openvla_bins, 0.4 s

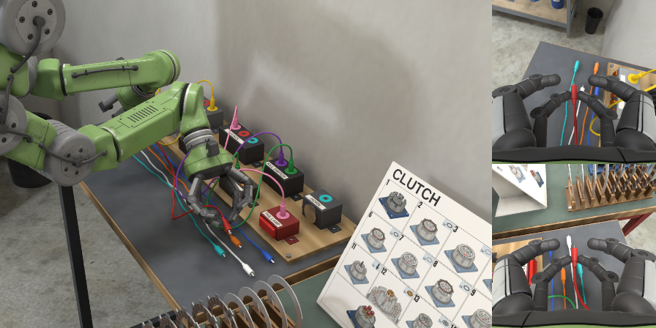R -38 105 1369, 34 92 -21, -91 26 -33, 36, tips 18 -26 131, 18 26 130, -18 12 144, -18 -11 144. L -312 -134 1748, -48 30 82, 71 -41 57, 36, tips 18 26 131, 18 -26 130, -18 -10 145, -18 12 145. Base. Camera 904, 1 -85 -52

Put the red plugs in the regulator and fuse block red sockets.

110 59 178 193 155 147 73 128 128 128 128 128 128 128 128 128 128 128 128 153 84 129 100 133 66 74 128 128 128 128 128 128 128 128 128 128 128 128 128 128 128
